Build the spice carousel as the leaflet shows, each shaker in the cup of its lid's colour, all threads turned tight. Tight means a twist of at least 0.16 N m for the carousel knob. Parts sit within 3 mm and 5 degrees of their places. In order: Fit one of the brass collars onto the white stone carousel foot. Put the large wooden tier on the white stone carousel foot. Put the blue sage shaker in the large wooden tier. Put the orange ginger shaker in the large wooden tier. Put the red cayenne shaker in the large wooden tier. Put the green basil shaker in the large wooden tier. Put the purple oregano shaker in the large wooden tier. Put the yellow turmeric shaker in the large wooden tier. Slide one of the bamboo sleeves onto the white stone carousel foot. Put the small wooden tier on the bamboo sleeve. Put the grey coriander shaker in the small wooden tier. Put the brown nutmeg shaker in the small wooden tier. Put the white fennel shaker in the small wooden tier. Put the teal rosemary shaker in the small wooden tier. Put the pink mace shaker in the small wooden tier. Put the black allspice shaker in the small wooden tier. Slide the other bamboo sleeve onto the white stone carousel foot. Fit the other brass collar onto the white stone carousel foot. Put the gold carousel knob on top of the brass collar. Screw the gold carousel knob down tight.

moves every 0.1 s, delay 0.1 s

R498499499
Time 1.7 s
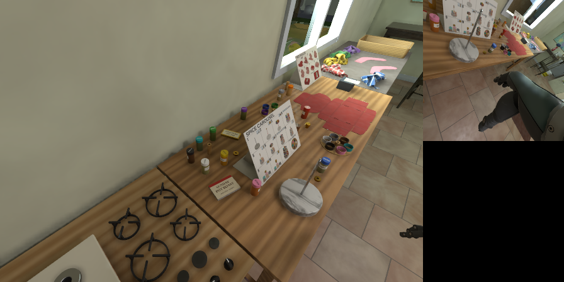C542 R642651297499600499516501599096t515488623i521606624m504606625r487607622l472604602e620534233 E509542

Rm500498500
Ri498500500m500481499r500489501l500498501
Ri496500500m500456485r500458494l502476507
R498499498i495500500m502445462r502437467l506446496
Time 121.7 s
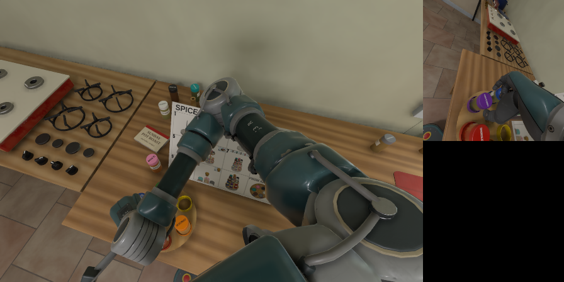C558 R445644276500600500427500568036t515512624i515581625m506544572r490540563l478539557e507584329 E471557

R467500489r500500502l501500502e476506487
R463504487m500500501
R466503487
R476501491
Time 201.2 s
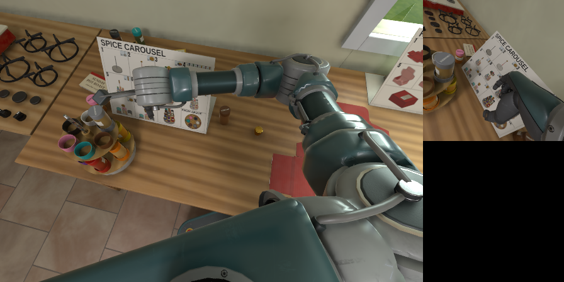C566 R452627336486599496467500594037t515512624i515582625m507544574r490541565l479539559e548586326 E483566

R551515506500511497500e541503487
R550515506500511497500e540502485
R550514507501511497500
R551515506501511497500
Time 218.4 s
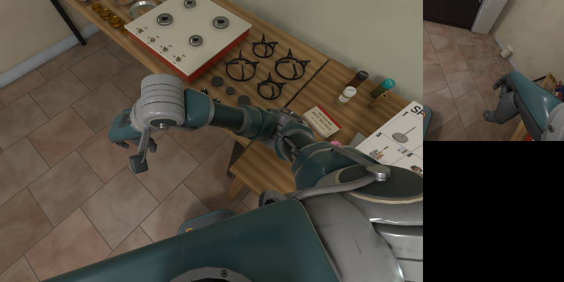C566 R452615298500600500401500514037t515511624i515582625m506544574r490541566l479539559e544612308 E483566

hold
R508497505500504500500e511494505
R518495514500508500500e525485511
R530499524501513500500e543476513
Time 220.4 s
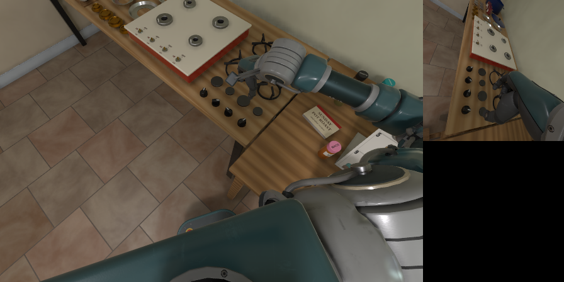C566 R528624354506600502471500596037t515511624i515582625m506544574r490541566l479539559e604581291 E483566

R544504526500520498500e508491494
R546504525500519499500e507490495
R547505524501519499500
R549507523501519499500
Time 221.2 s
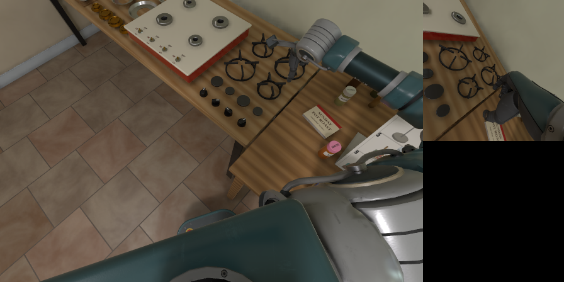C566 R568630376508600497526501597037t515511624i515582625m506544574r490541566l479539559e609574287 E483566

R552512515501515502500
R553512514502514502500
R553513511502513502500e500503497
R554513508502513503500
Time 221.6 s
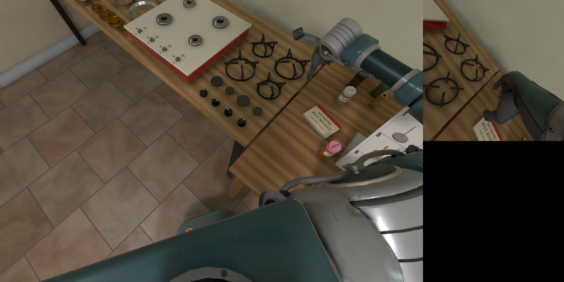C566 R591635383504600497546501589037t515511624i515582625m506544574r490541566l479539559e610573286 E483566

R553514504503514504500
R554514500505514504500
R554514495506515505500
R554515489507515506500
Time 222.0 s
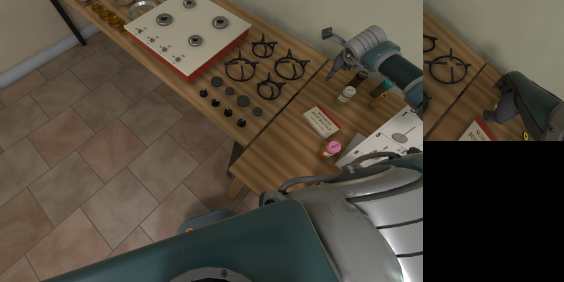C566 R614642385497600502563500577037t515511624i515582625m506544574r490541566l479539559e611573284 E483566

R551516485508515507500
R543516484507513506500
R531516485506510505500
R517514490504506503500
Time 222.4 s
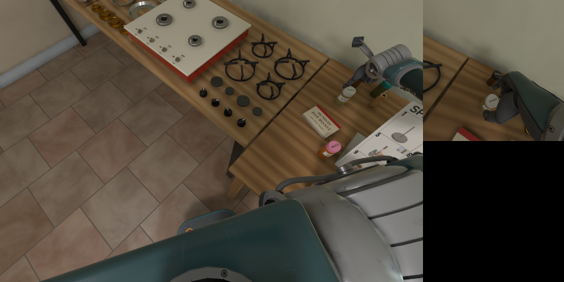C566 R634650380489599513578501563037t515511624i515582625m506544574r490541566l479539559e613571280 E483566

R507510494
R501505497501501500500
hold
hold
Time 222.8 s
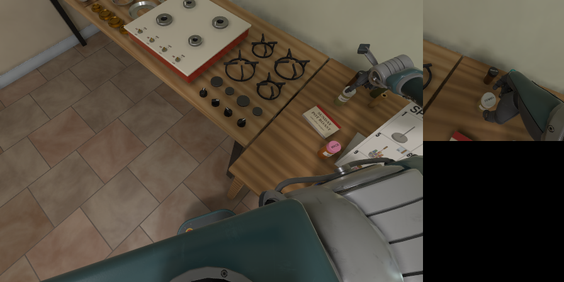C566 R637654379487598516580500560037t515511624i515582625m506544574r490541566l479539559e613573279 E483566

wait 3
R499498498
R499498497
hold
hold
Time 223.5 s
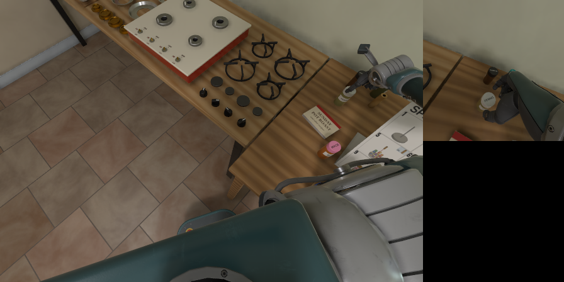C566 R637653378488598516580500560037t515511624i515582625m506544574r490541566l479539559e613572279 E483566

hold
R502505499
R506511500t500503500i500497500
R505514500t500505500i500495500
R502513499i500495500
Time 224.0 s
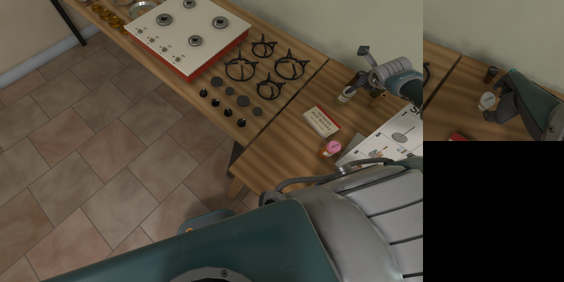C566 R639656379487598516580500560036t515512624i515581625m506544574r490541566l479539559e612575280 E483566

R499511498t500504500i500495500
R499507498t500504500i500496500
R499503498t500504500i500496500
Rt500504500i500496500
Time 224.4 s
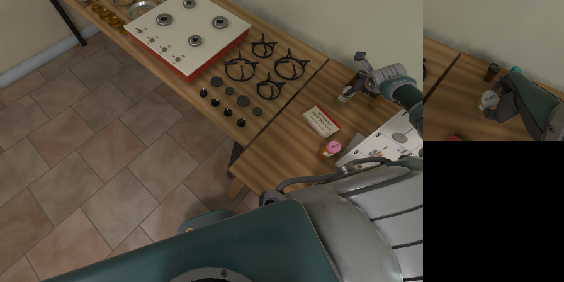C566 R639661379487598516580500560027t515517624i515575625m506544574r490541566l479539559e610579281 E483566

Rt500504500i500501500
Rt500501500i500499500
Rt500507499i501492499m500500499r500500498l500500499
Rt501513497i502484497m500500497r500500497l500500497
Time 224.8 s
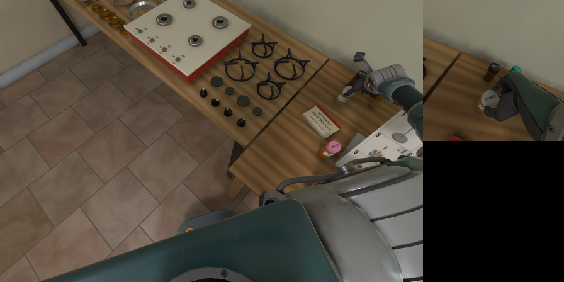C566 R639661379487598516580500560024t515520624i515574625m506544574r490541566l479539559e610580281 E483566

Rt501518496i502481496
Ri502483496m500500497r500500497l501500497
R498498498t501519496i502482496m500500497r500500497
R498494498m500500497r500500497l501501498e500502499
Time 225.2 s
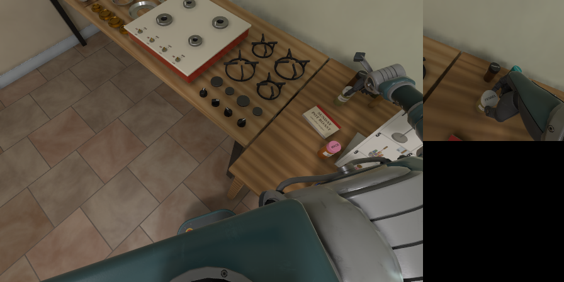C566 R639661379487598516580500560022t515521624i516571625m507544570r490541563l479540556e609580281 E483566

R499490498m500500497r500500497l500500498
R499489498i502482495m500500497l500500498
R498489498500499500500m500500497r500501497l500500498
R495484495500497500500
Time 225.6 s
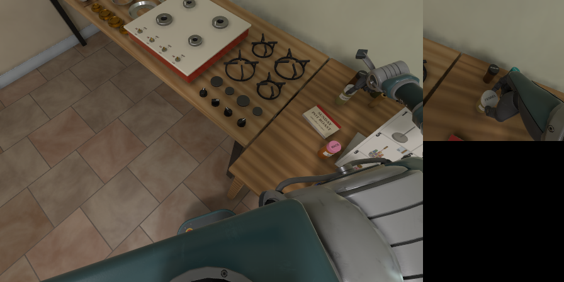C566 R639658379487598516580500560022t515521624i516571625m507544566r490540559l479540553e610578280 E483566

R489476492500495500500m500500497r500501498l500501498
R478475486501490499500
R467479481501484499500m500501498r499501498l500501499
R460482477500481500500
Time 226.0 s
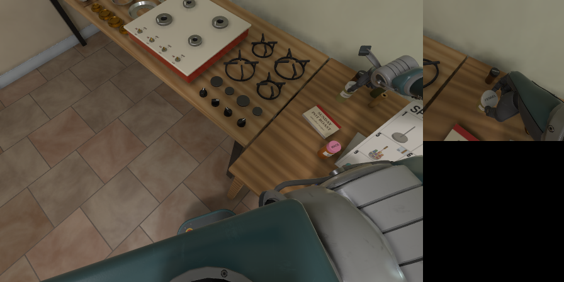C566 R633650375487598516573499568022t515521624i516571625m507544563r490541557l479541551e615565277 E483566

R458483476499480501500e493431518
R458481473499480501500
R461479472500481501500
R462479470499481501500e501474484
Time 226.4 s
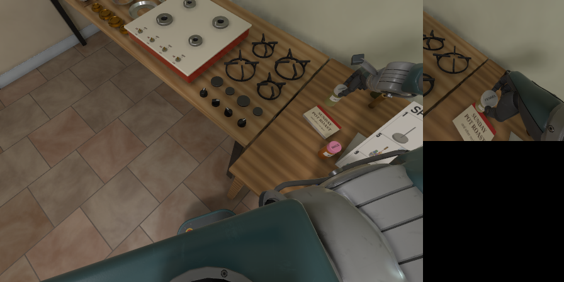C566 R617643365483598511551499586022t515521624i516571625m507545562r490542556l478541551e615538281 E483566

R462479472499481500500e503481479
R461479474500481500500t503519495r500501500e503484478
R461480476500480500500e501484482
R460481476500480500500e499484486
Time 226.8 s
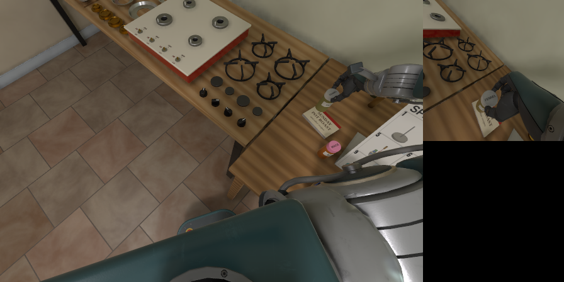C566 R600634354480598505526500597022t515521624i516571625m507545562r490543556l478541551e615528273 E483566

R461480476500481500500e497482489
R460480475500481501500
R460480475500481501500
R460480475500480500500
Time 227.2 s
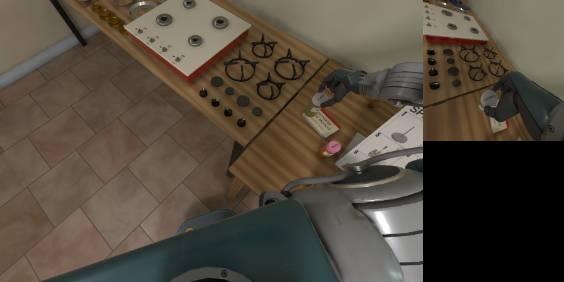C566 R584626344480598499498500600022t516521624i516571625m507545562r490543556l478541551e615520267 E483566

R461479476500480500500
R461478476500481500500
R461478477500482500500
R466480479500484500500
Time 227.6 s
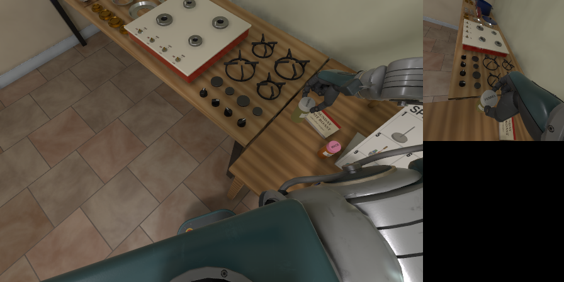C566 R568618334481598494470500595022t516521624i516571625m507545562r490543556l478541551e609509267 E483566

R474484483499487501500
R483489489499491501500
R490493494500495501500
R495496497500498500500
